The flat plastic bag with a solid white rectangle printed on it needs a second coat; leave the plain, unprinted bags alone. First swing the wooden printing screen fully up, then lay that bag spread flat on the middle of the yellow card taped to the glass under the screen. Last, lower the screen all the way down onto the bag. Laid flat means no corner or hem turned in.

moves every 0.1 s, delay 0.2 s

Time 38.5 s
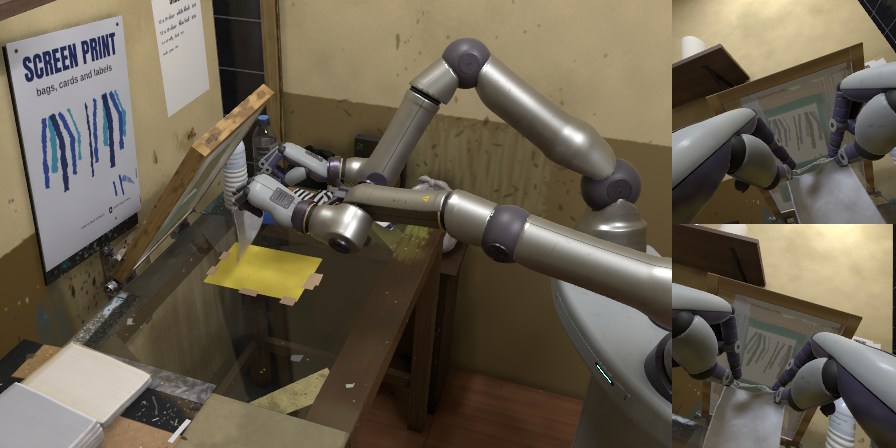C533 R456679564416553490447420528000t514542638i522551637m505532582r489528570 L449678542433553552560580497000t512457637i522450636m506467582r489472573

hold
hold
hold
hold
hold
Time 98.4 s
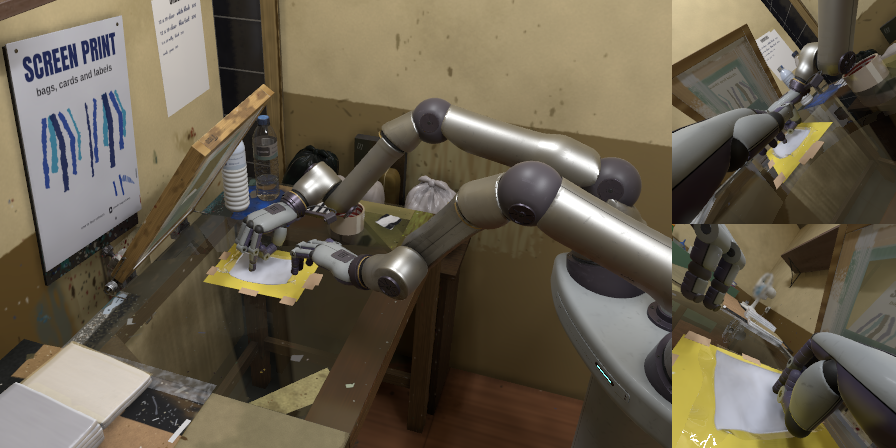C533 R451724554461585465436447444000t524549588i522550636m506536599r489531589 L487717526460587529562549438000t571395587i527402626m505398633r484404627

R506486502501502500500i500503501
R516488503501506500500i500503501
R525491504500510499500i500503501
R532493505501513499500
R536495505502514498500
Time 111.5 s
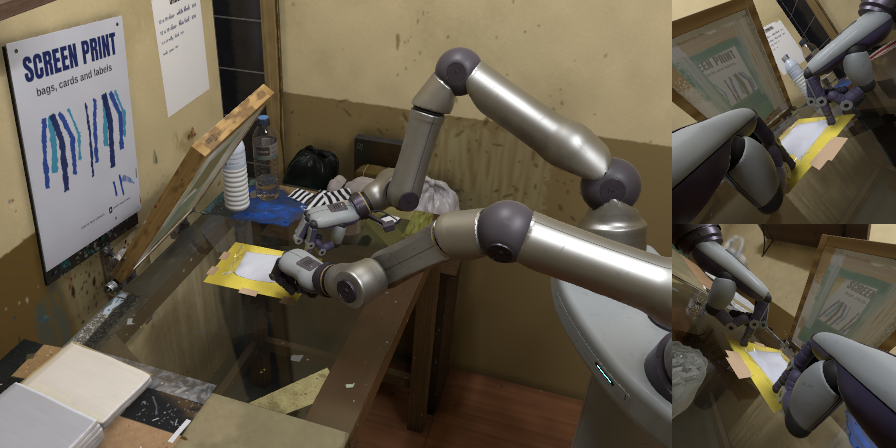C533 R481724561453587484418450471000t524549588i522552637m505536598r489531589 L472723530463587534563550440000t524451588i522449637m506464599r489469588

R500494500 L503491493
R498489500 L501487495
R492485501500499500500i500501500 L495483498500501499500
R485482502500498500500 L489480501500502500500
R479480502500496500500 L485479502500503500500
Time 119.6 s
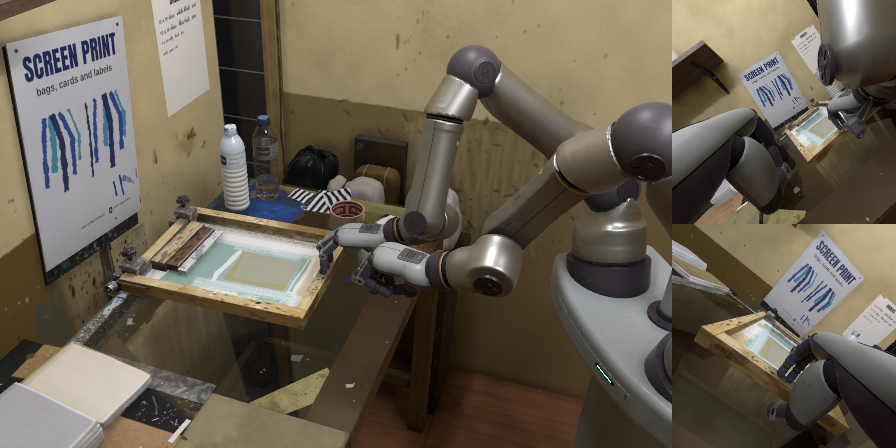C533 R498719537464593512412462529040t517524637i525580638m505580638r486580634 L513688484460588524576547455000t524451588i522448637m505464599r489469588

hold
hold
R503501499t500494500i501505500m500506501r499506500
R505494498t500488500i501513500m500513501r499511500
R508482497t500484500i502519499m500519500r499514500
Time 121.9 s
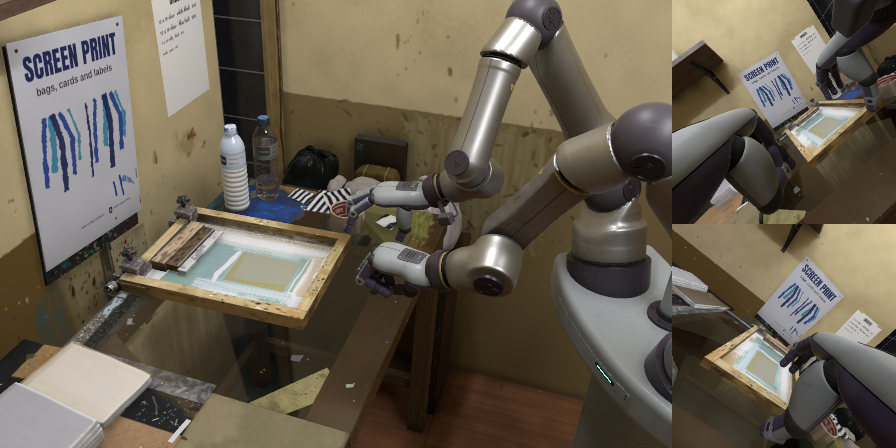C533 R515691532464593512412462529080t517503637i527600638m506600638r484600634 L513688484460588524576547455000t524451588i522448637m506464599r489469588

done
